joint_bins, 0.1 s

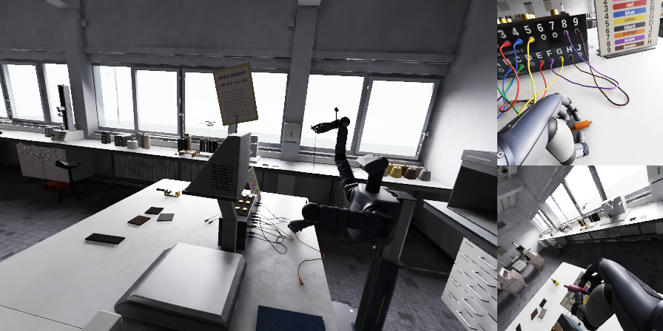R joints 159 58 -79 88 -100 107 -68, 389 -372 672, 82 44 -38, 43 -90 -10, 2, tips 18 34 106, 19 57 108, 7 44 64, -10 43 57, -22 41 52. L joints 96 10 -120 120 -150 67 -31, 436 -91 0, 5 -47 -88, -99 -11 0, 10, tips 14 -28 107, 18 -62 108, 7 -45 64, -10 -43 56, -22 -41 51. Torso joints 717. Base. Camera 545 1231 761, 18 -95 -25, -98 -20 7

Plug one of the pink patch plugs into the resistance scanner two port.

128 128 128 128 128 128 128 0 128 128 128 128 128 128 128 128 128 128 128 128 128 128 128 134 132 131 135 134 130 127 34 128 128 128 128 128 128 128 128 129 128 129 132 128 128 128 128 128 128 128
